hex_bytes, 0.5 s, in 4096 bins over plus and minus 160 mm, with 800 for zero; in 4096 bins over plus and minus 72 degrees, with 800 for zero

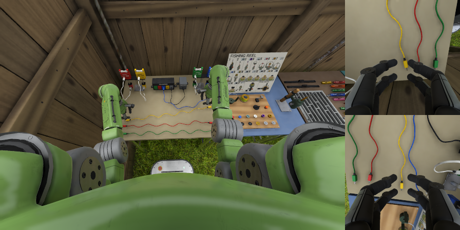R 234 689 457, -2 100 1, -24 -2 97, 22, tips 19 -19 147, 18 19 147, -18 19 147, -18 -19 147. L -318 724 364, 0 100 1, -7 1 -100, 22, tips 18 19 147, 18 -19 146, -18 -19 147, -18 19 147. Base. Camera 808, 0 90 45, 100 0 0

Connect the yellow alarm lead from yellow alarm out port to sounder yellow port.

6317D5AC580C7FD860D3C80080080080080080080080080080080080083C80F92B8027FC6AFD3D800800800800800800800800800800800800800800800
